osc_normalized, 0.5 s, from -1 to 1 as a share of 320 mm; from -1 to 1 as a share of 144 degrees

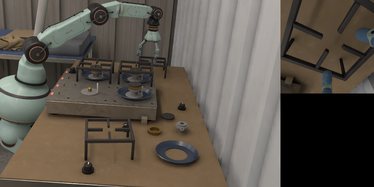R 572 288 116, 0 0 -100, 100 -5 0, 111, tips 0 -81 146, 47 27 147, -47 27 146. Base. Camera 498 -1700 659, 1 93 -37, 100 2 7

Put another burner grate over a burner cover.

[0.001, 0.006, -0.125, 0.000, 0.000, 0.017, -0.67, 0.000, -0.028, -0.012, 0.000, 0.000, 0.000, 0.000, 0.000, 0.000, 0.000, 0.000, 0.000]
